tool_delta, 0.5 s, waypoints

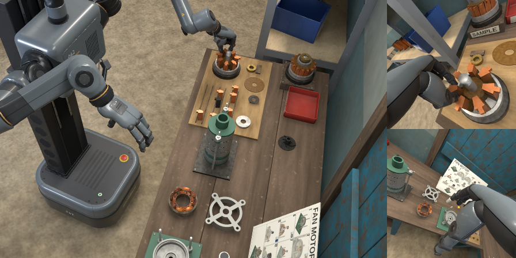R -126 958 699, 0 100 0, 91 0 -41, 96, tips 17 -13 122, 29 106 123, 6 107 125, -18 107 121. L 208 1256 1368, 4 100 -1, -86 3 -51, 5, tips 16 -31 123, 25 -59 126, 6 -45 63, -13 -42 57. Base. Camera 2143, 4 80 60, 100 -5 0

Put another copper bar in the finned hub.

R500500500 L500499501501500500517t501514500i501489500m500502508r500501504 B500500500
